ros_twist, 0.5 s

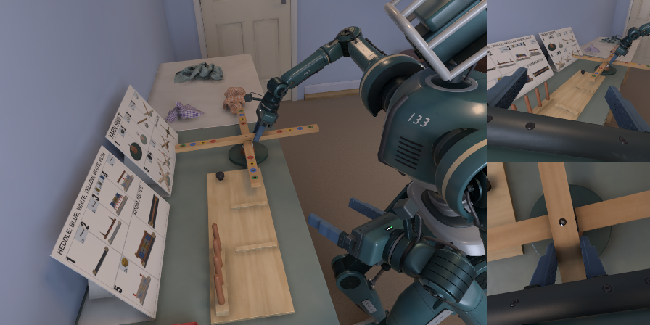R 425 -489 85, 43 0 -90, 1 -100 0, 32. L 338 207 309, 54 -84 -7, -82 -51 -25, 110. Base. Camera 519 696 786, -3 -82 -57, -99 9 -8

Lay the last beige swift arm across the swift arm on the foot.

right_twist: {linear: {x: -0.001, y: 0.000, z: -0.029}, angular: {x: 0.00, y: 0.00, z: 0.00}}
right_gripper: {position: 0.000}
left_twist: {linear: {x: 0.000, y: 0.000, z: 0.000}, angular: {x: 0.00, y: 0.00, z: 0.00}}
left_gripper: {position: 0.110}
cmd_vel: {linear: {x: 0.000, y: 0.000}, angular: {z: 0.000}}
